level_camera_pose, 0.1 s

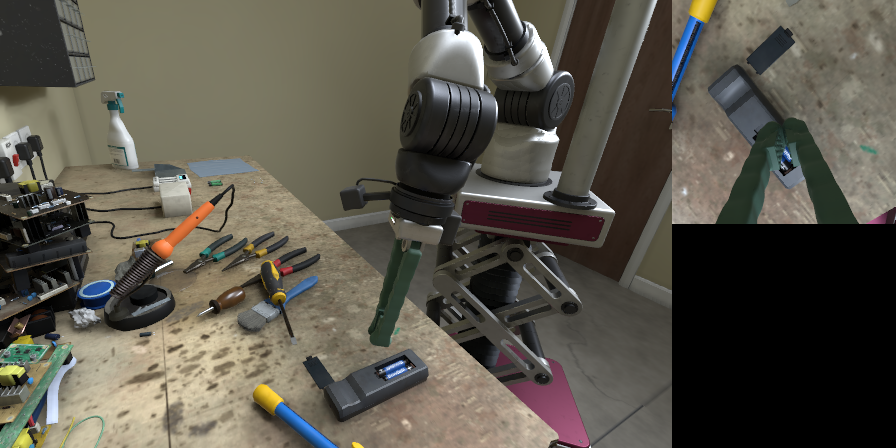R 72 298 334, -16 98 -8, -3 8 100, 0. Camera 1127, 2 41 91, 100 -5 0
R518574334484598492497508600000

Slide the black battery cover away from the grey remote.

R516573334489599494525508596000
